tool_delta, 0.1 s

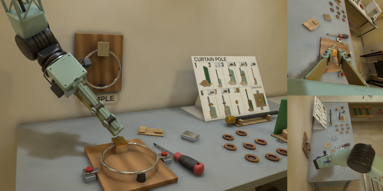R -71 293 650, 71 68 -18, 24 -48 -84, 19. Camera 383, 2 28 96, 100 -6 0

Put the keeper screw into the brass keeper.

R502501501513477485500
